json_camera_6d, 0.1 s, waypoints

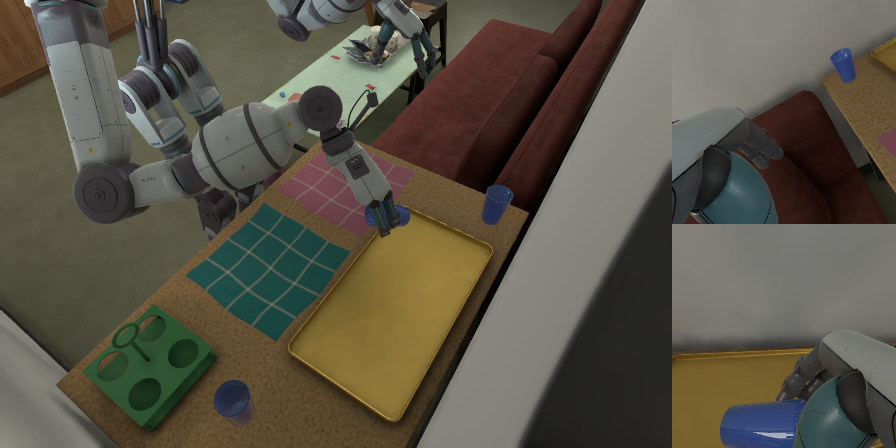R 95 -25 901, 28 53 80, 36 71 -60, 50, tips 21 21 153, 30 91 155, 6 91 154. L 171 -426 1146, 2 64 77, -89 -34 31, 119, tips 21 14 152, 30 -130 154, 6 -130 154. Base. Camera 811, -2 -64 -77
{"right": {"position": [0.095, -0.025, 0.901], "rotation": [0.890, -0.456, -0.005, 0.361, 0.711, -0.603], "gripper": 0.050, "thumb": [0.021, 0.021, 0.153], "index": [0.030, 0.091, 0.155], "middle": [0.006, 0.091, 0.154]}, "left": {"position": [0.171, -0.426, 1.146], "rotation": [-0.460, 0.689, -0.560, -0.888, -0.342, 0.308], "gripper": 0.119, "thumb": [0.021, 0.014, 0.152], "index": [0.030, -0.130, 0.154], "middle": [0.006, -0.130, 0.154]}, "base": [0.000, 0.000, 0.000]}

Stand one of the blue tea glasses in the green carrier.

{"right": {"position": [0.029, 0.012, 0.873], "rotation": [0.926, -0.352, 0.137, 0.360, 0.716, -0.598], "gripper": 0.035, "thumb": [0.023, 0.033, 0.152], "index": [0.030, 0.083, 0.154], "middle": [0.006, 0.087, 0.153]}, "left": {"position": [0.171, -0.427, 1.146], "rotation": [-0.460, 0.690, -0.559, -0.888, -0.342, 0.308], "gripper": 0.119, "thumb": [0.021, 0.014, 0.152], "index": [0.030, -0.130, 0.154], "middle": [0.006, -0.130, 0.154]}, "base": [0.000, 0.000, 0.000]}
